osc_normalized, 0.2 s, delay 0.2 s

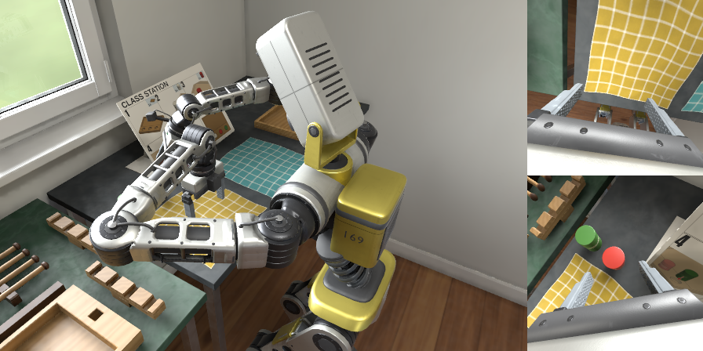R 566 38 1003, 35 39 -85, 74 -68 -1, 82. L 320 119 1005, 0 0 -100, 0 -100 0, 110. Base. Camera -200 670 1660, 42 -68 -60, -85 -53 0

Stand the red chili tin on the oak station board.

[0.009, 0.015, -0.027, 0.000, 0.000, 0.000, -0.49, 0.000, 0.000, 0.000, 0.000, 0.000, 0.000, -1.00, 0.000, 0.000, 0.000]
